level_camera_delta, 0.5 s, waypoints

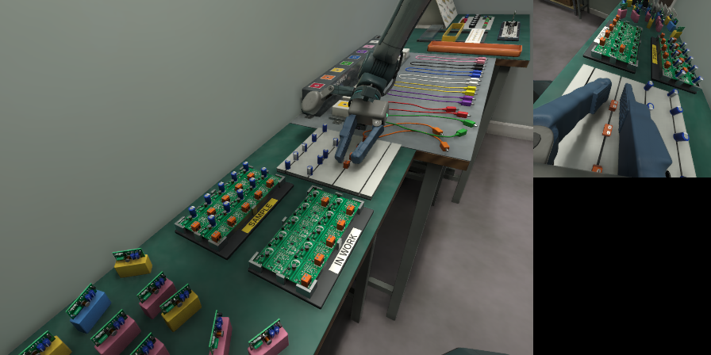R 140 383 585, -45 53 -72, -85 -1 53, 19. Base. Camera 424, -5 59 81, 100 9 0

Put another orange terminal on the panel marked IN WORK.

R502512498500503500499 B500501500
